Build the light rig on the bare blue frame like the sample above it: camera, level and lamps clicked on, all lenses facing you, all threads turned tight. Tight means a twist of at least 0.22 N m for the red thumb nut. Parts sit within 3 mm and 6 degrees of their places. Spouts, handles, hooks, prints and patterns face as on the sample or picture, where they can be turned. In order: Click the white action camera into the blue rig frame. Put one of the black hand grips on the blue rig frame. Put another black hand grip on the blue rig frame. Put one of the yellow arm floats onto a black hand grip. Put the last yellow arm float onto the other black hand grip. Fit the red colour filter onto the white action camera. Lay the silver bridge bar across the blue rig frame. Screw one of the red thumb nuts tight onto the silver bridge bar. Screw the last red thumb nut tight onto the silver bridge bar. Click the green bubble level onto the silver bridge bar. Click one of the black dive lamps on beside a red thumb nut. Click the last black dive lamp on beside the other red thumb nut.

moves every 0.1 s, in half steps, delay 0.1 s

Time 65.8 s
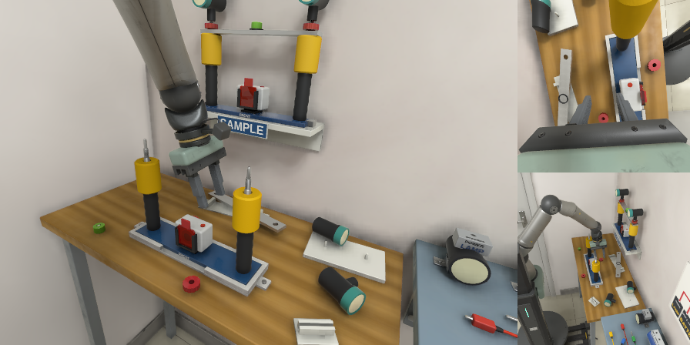C522 R483572383523597502446514417046e459457314

R563534562532508520500
R551532558532508520500
R538532555531508519500
R529528551530508521500
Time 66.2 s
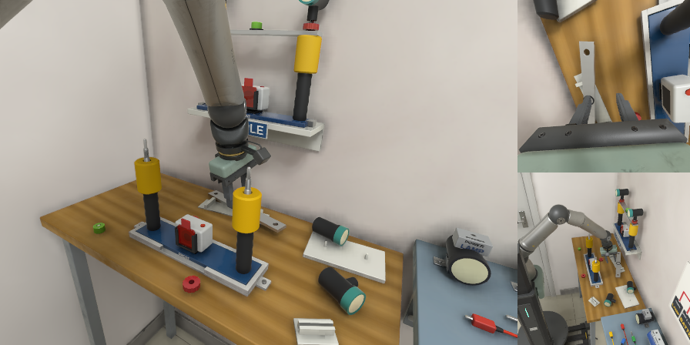C522 R495580396509597523438524425046e474465315

R519522540526508518500
R513516528522506515500
R505508517
hold
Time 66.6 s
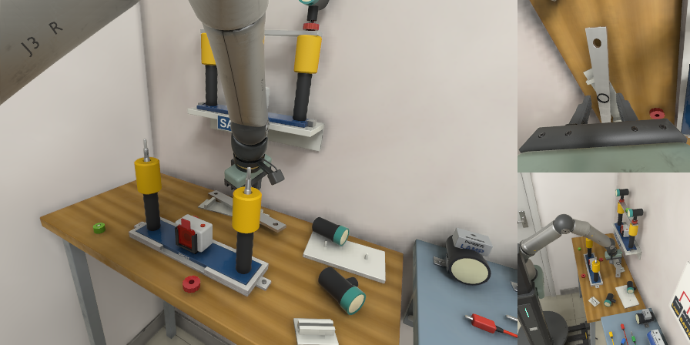C522 R498583403501593537432528432046e483471313

R497500500502500501500
hold
hold
hold
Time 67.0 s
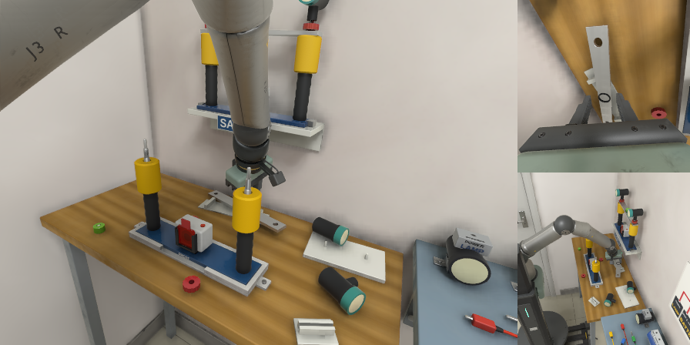C522 R498583403500592538432528432046e484471312

hold
R499516504
R500530510
R501534511
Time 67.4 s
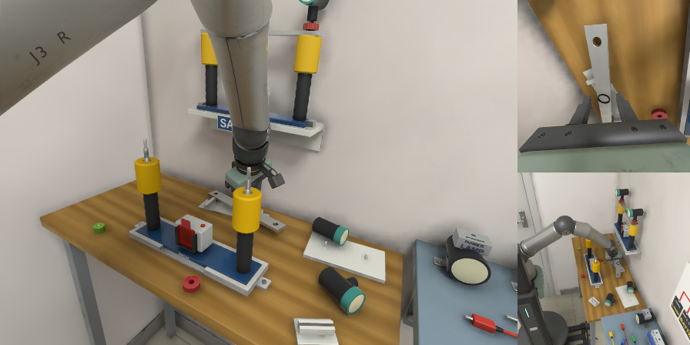C522 R498586404500592538432528432046e484473314

R501532511
R503532512
R501528511
R501516506
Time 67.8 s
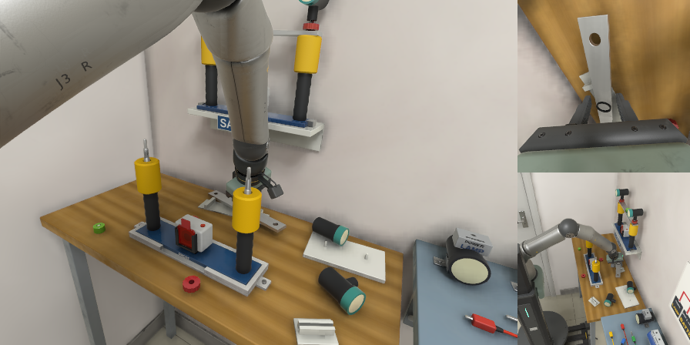C522 R498593407500592538432528432046e485478318

hold
hold
R501498498500500500460
R500500500500500500460
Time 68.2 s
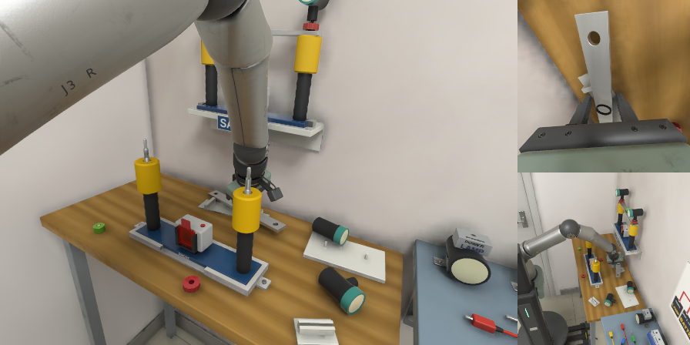C522 R498594407500592538432528432032e485478319

R500500500500500500468
hold
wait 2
R500480497
R496462492498502499500
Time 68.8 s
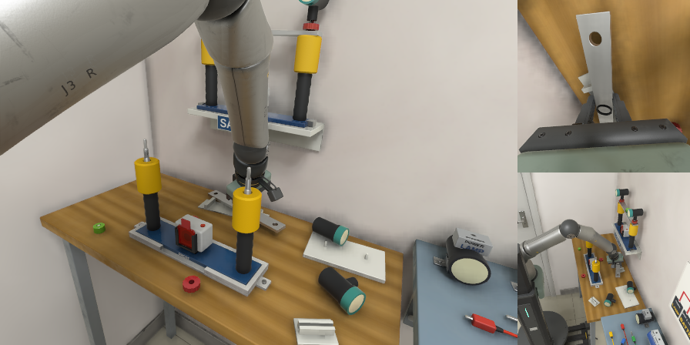C522 R498593407500593538432528432032e485477318

R488450486498506499500
R479450481499510502500
R470454476498520503500
R461462475493530505500
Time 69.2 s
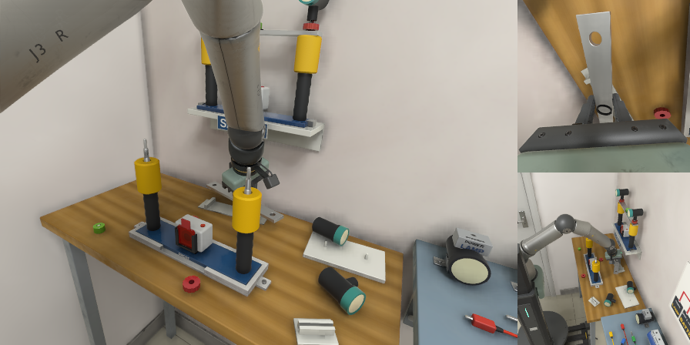C522 R495583403503593537428527436032e478467314

R457466474492534504500
R461466475492534504500
R464464474490534503500
R467464474490534500500
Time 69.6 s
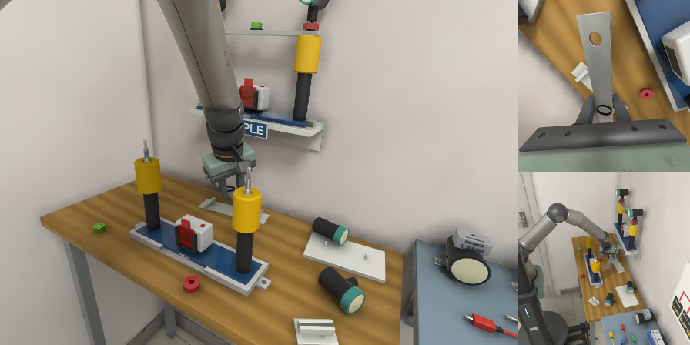C522 R486575397508595530413522456032e463458314

R468462472490534500500
R470460474489534501500
R473458473487532500500
R475456473487532497500e466482486
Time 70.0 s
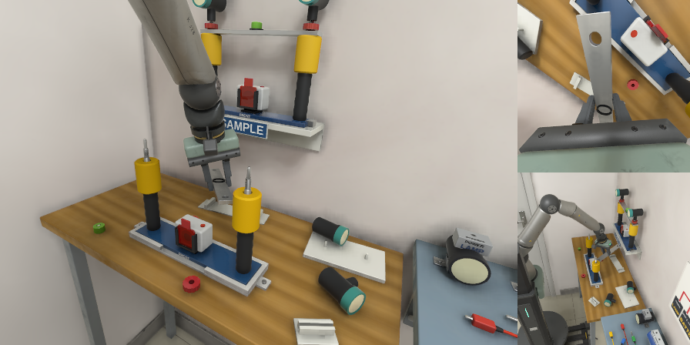C522 R479566391515597519404519479032e451453311

R479454471485532496500
R482454471484530495500
R481452472484530495500
R481450472482530496500
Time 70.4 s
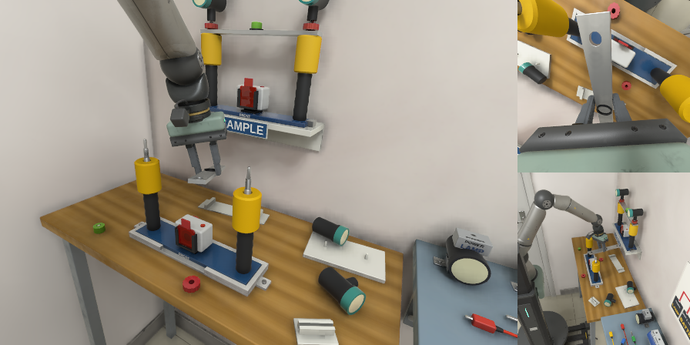C522 R474556385521598503402521501032e444449309

R484450472482530496500
R484452472484530495500
R482452471484530495500
R481450472484532495500
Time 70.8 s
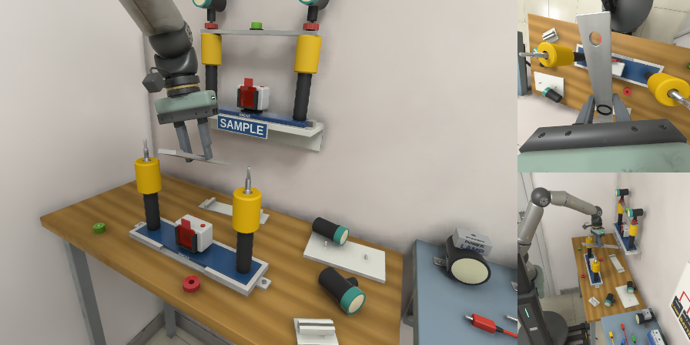C522 R471545378523596485406526521032e440448308

R481450472482532496500
R482452471482528496500
R485460478487524497500
R490470484492526494500
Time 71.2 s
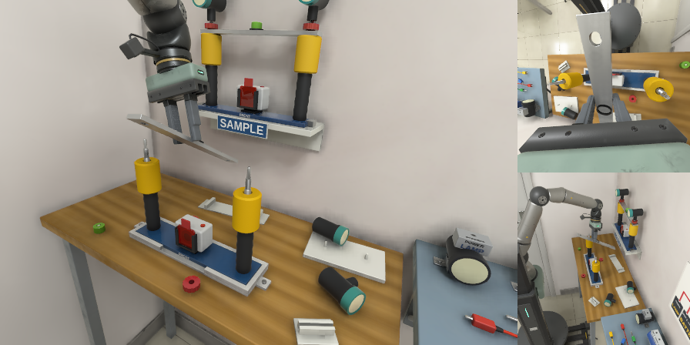C522 R466534372520593468413532538032e438448308

R495484491502548484500
R497496498512574471500
R500500500517586465500
R500500500520588465500e489500501
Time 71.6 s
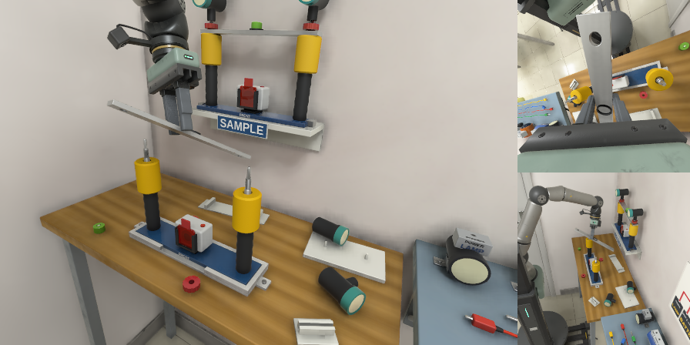C522 R465531370519591463444541572032e435449309

R500500500520588465500
R500500500520588465500
R499500502518588464500
R500502500519582466500
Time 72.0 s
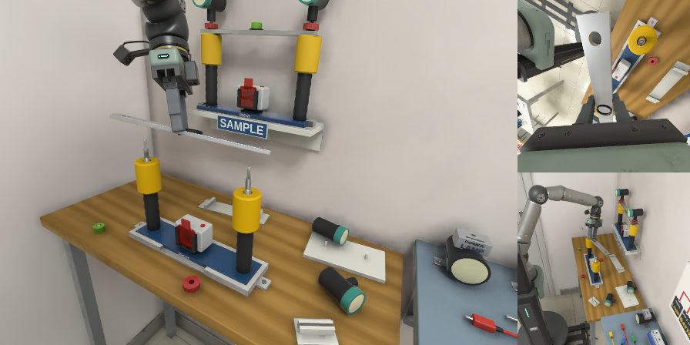C522 R465531370519591464515534593032e431449309

R500514500512550479500
R500526500
R500520500
R500506500500500500500
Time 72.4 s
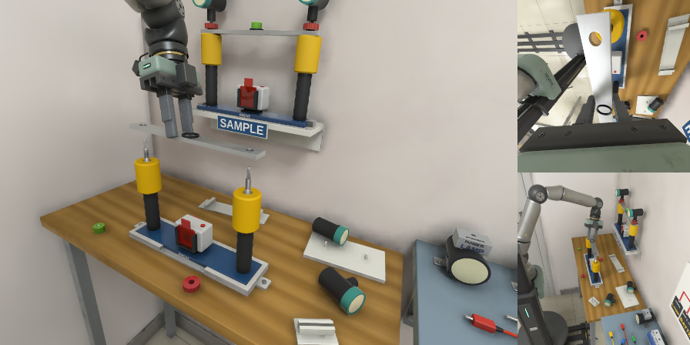C522 R465535370520591464546524585032e430450311

hold
hold
hold
R500512500503500500500
R502526501505500497500
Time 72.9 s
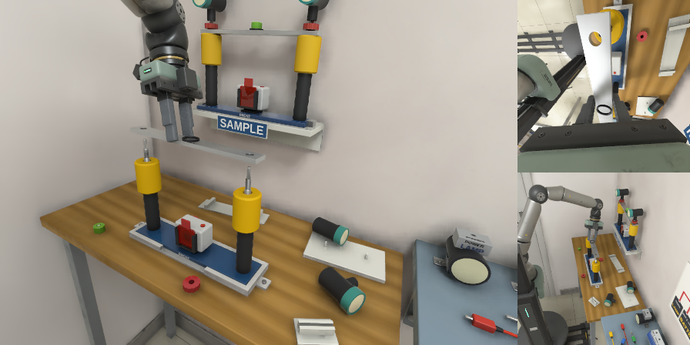C522 R465536371519591464546524585032e430450311

R500534500
R499536502
R500536500e506508512
R500536500
